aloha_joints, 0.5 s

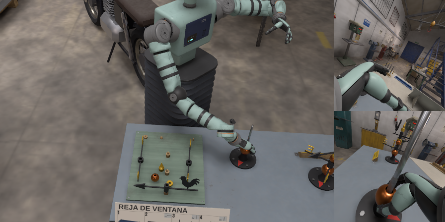R joints 38 13 -13 51 69 -58 6, 577 -113 829, -14 43 -89, 96 29 -1, 48, tips 13 9 105, 20 70 105, 5 71 105. L joints 50 72 -21 128 82 -49 119, 452 119 1322, 13 -94 -31, -99 -13 -3, 81, tips 13 10 103, 18 -89 104, 3 -89 105. Torso joints 345. Base. Camera 1112 -1195 2124, -52 51 -68, 67 74 4
[0.866, 1.256, -0.361, 2.234, 1.427, -0.856, 2.078, 1.00, 0.013, 0.010, 0.103, 0.018, -0.089, 0.104, 0.003, -0.089, 0.105, 0.665, 0.221, -0.219, 0.888, 1.200, -1.019, 0.098, 0.60, 0.013, 0.009, 0.105, 0.020, 0.070, 0.105, 0.005, 0.071, 0.105, 0.345, 0.000, 0.000, 0.000]

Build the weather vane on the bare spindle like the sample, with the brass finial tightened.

[0.866, 1.257, -0.360, 2.235, 1.427, -0.856, 2.078, 1.00, 0.013, 0.010, 0.103, 0.018, -0.089, 0.104, 0.003, -0.089, 0.105, 0.664, 0.221, -0.220, 0.889, 1.198, -1.020, 0.099, 0.72, 0.013, 0.004, 0.105, 0.020, 0.075, 0.106, 0.005, 0.076, 0.105, 0.345, 0.000, 0.000, 0.000]
